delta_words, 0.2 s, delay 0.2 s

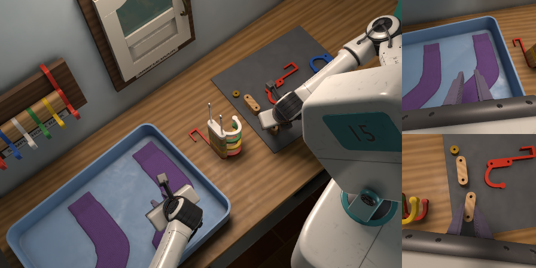R 131 1294 725, -11 94 32, 95 0 32, 23. L -201 1184 437, -36 82 44, 78 0 63, 27. Base. Camera 1331, -7 88 47, 100 8 0

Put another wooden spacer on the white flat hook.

R left 8 up 55 near 3 ccw 2 close 23 B500500500
